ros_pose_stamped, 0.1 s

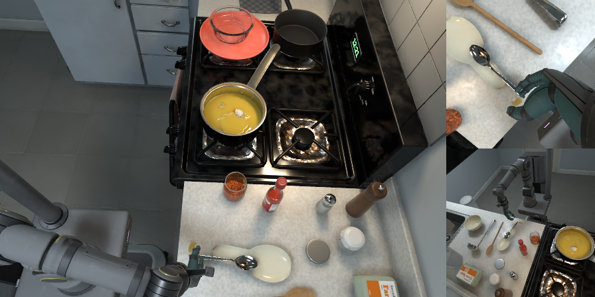R 416 12 989, 21 83 -52, 7 -54 -84, 30, tips 13 19 104, 20 61 105, 6 61 105. Camera 439 -152 1833, 4 49 -87, 100 2 5
pose: {position: {x: 0.4165, y: 0.0118, z: 0.9895}, orientation: {x: -0.870, y: 0.020, z: -0.108, w: 0.480}}
gripper: {position: 0.0295}
thumb: {thumb_x: 0.0127, thumb_y: 0.0185, thumb_z: 0.1039}
index: {index_x: 0.0196, index_y: 0.0605, index_z: 0.1051}
middle: {middle_x: 0.0055, middle_y: 0.0608, middle_z: 0.1055}

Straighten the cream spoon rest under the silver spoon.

pose: {position: {x: 0.4173, y: 0.0120, z: 0.9887}, orientation: {x: -0.874, y: 0.019, z: -0.113, w: 0.473}}
gripper: {position: 0.0296}
thumb: {thumb_x: 0.0128, thumb_y: 0.0183, thumb_z: 0.1039}
index: {index_x: 0.0196, index_y: 0.0606, index_z: 0.1051}
middle: {middle_x: 0.0055, middle_y: 0.0597, middle_z: 0.1050}
